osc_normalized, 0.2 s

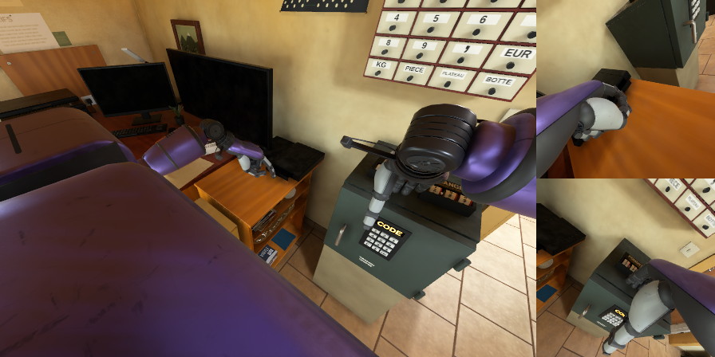R 661 61 991, 0 0 -100, 100 0 0, 168, tips 26 -18 216, 37 182 218, 7 183 219, -22 184 213, -49 181 180. L 665 635 762, 0 -2 -100, -87 48 -1, 0, tips 58 -137 165, 51 -192 213, 10 -70 112, -17 -66 103, -38 -65 96. Camera 122 55 1456, 57 49 -66, 65 -76 -1

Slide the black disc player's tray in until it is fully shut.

[0.000, 0.000, 0.000, 0.000, 0.000, 0.000, -1.00, 0.000, 0.000, 0.000, 0.000, 0.000, 0.000, 0.000, 0.000, 0.000, 0.000, 0.000, 0.000, 0.000, 0.000, 0.000, 0.100, -0.007, -0.006, 0.000, 0.000, 0.000, 1.00, 0.000, 0.000, 0.000, 0.000, 0.000, 0.000, 0.000, 0.000, 0.000, 0.000, 0.000, 0.000, 0.000, 0.000, 0.000]
